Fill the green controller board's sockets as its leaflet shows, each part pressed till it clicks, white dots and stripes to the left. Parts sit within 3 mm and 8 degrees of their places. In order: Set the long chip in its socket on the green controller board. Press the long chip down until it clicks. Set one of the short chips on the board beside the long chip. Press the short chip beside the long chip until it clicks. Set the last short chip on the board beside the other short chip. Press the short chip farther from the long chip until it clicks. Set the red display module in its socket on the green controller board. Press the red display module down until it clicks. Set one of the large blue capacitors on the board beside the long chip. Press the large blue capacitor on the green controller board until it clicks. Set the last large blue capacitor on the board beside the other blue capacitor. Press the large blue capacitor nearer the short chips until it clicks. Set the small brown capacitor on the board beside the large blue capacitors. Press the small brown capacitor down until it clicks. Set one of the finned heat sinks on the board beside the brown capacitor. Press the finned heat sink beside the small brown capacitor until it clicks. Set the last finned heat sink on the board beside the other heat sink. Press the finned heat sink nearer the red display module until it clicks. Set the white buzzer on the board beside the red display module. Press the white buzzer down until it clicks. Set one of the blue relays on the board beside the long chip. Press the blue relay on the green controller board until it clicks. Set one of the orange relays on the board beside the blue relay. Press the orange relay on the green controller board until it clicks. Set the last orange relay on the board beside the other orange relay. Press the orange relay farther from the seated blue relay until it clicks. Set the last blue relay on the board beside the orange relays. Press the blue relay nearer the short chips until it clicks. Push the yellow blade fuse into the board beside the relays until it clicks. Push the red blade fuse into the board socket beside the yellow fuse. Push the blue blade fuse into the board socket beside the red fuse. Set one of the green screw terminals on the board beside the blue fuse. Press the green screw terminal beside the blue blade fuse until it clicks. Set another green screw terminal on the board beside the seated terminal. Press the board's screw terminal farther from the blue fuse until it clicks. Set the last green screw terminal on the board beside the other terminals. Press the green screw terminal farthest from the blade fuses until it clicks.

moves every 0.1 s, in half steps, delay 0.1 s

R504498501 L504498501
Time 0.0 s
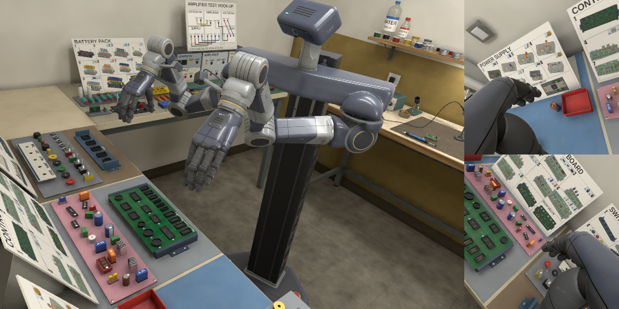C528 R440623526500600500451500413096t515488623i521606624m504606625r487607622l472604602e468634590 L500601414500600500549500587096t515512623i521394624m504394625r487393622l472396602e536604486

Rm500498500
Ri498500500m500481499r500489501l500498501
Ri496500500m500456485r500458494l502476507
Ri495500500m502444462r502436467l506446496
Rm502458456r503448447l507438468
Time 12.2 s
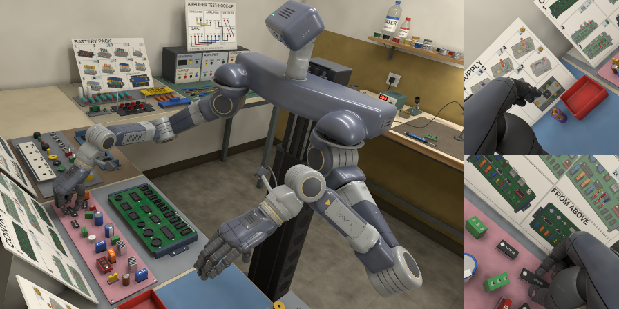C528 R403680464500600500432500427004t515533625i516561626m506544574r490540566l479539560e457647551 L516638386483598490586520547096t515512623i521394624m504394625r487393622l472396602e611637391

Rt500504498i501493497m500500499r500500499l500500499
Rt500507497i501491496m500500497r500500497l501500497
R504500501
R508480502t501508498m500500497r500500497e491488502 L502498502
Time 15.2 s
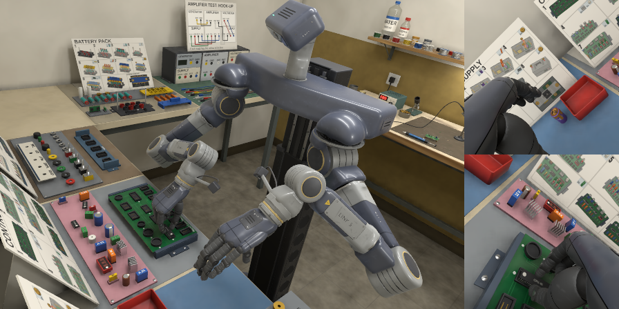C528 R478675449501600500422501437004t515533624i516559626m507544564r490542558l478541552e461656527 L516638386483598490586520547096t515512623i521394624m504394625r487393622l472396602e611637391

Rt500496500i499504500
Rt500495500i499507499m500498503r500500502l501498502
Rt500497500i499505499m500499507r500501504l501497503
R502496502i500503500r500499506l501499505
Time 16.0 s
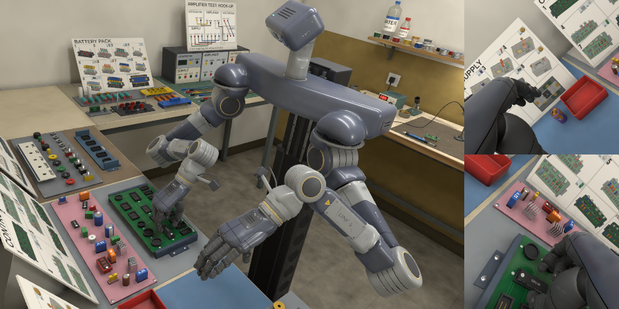C528 R478673449501600500422501437019t515523624i515571625m507543571r490541563l478539557e461656526 L516638386483598490586520547096t515512623i521394624m504394625r487393622l472396602e611637391

R523498519505500495500m500501503l501500502
R523506519505500495500r500499501
R516514514r500499501
R507518508e501502513
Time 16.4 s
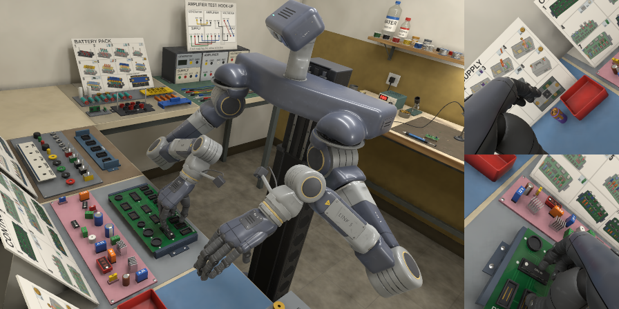C528 R483672453504600504422506437023t515521624i515573625m507543574r490541565l479539559e462657524 L516638386483598490586520547096t515512623i521394624m504394625r487393622l472396602e611637391

R501522504
R501530504
R503536507i500500501
R505540507
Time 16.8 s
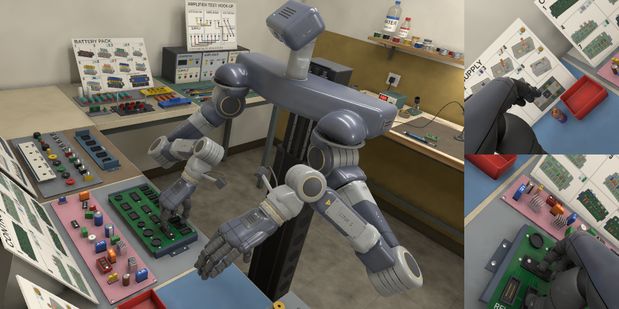C528 R483674453503600501422503437022t515521624i515572624m507544574r490540566l479539560e462657527 L516638386483598490586520547096t515512623i521394624m504394625r487393622l472396602e611637391

R507540508
Ri500503503
hold
Ri500504503
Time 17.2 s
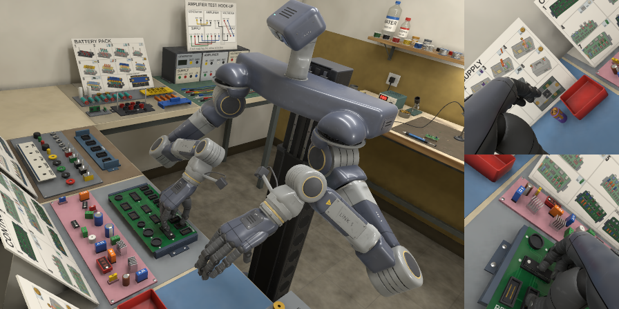C528 R483674453501600499422500437022t515521624i515571623m507544574r490540566l479539560e463657528 L517638386483598490586520547096t515512623i521394624m504394625r487393622l472396602e611638391

R507536508i500504503
R505514505i500505503
R499490504t500504500i500500502
R473480500t500505500i500493500
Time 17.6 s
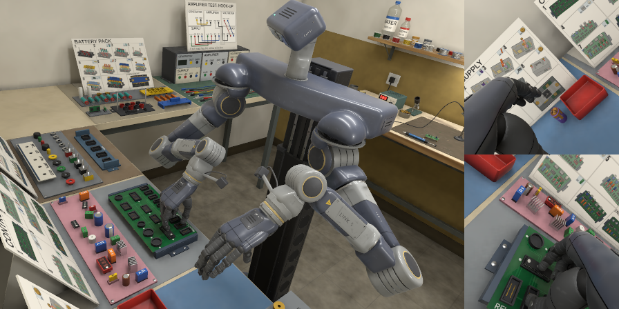C528 R484673453502600500422502437023t515520624i515573626m507544574r490540566l479539560e463657527 L517638386483598490586520547096t515512623i521394624m504394625r487393622l472396602e611638391

R445474501503500497500t500505500i500492499
R420478501500498500500t500504500e476476536
R403484502i501494498m500500499e476474546
R392490500498498502500t500502500i500499499m499500500e482478547
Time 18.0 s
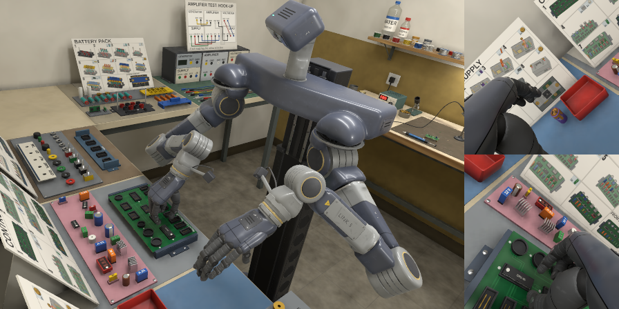C528 R473669453504600503423505437014t515526624i515566626m507544574r490540566l479539560e459654529 L516638385483598491586520547096t515512623i521394624m504394625r487393622l472396602e611637391

R390492499e487480542
R390494499497498503500e489480534
R392496498497498503500e488482528
R392500500497498503500e488482520
